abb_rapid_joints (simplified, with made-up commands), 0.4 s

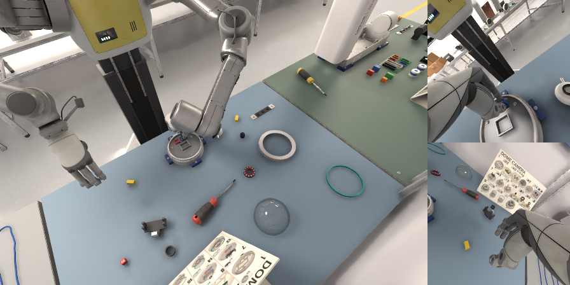R joints 107 78 -124 125 -134 43 -89, 527 -295 143, 0 1 -100, 100 1 0, 47, tips 13 19 134, 25 82 136, 7 83 135, -12 83 131. L joints 77 26 -91 70 -62 88 52, 496 12 52, 0 -1 -100, 100 -2 0, 0, tips 17 -38 133, 18 -60 135, 7 -49 67, -11 -47 61. Torso joints 779. Base. Camera 1004 -169 705, -50 31 -81, 58 81 -4
T_ROB_R: MoveAbsJ [106.7,77.5,-124.4,125.1,-133.6,43.0,-88.8], v10, fine, tool0;
T_ROB_R: g_MoveTo 47.4;
T_ROB_R: Set_thumb [13.4,19.1,134.3];
T_ROB_R: Set_index [25.0,82.4,135.5];
T_ROB_R: Set_middle [7.0,82.9,135.3];
T_ROB_R: Set_ring [-11.6,83.0,130.9];
T_ROB_L: MoveAbsJ [76.6,25.5,-91.2,70.1,-61.6,88.3,52.5], v10, fine, tool0;
T_ROB_L: g_MoveTo 0.0;
T_ROB_L: Set_thumb [16.6,-38.1,133.4];
T_ROB_L: Set_index [17.5,-59.7,134.8];
T_ROB_L: Set_middle [7.0,-48.8,67.4];
T_ROB_L: Set_ring [-10.7,-46.6,60.5];
Set_torso [779.4];
Set_base [0.0,0.0,0.0];

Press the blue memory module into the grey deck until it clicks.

T_ROB_R: MoveAbsJ [106.7,77.6,-124.4,125.1,-133.6,42.9,-88.9], v10, fine, tool0;
T_ROB_R: Set_thumb [13.1,18.4,134.3];
T_ROB_R: Set_index [24.8,83.1,135.5];
T_ROB_L: MoveAbsJ [76.6,24.9,-91.3,69.4,-61.6,88.4,52.3], v10, fine, tool0;
T_ROB_L: Set_thumb [17.6,-67.4,120.4];
T_ROB_L: Set_index [22.7,-32.7,120.8];
T_ROB_L: Set_middle [6.9,-48.8,67.4];
T_ROB_L: Set_ring [-10.6,-46.7,60.5];
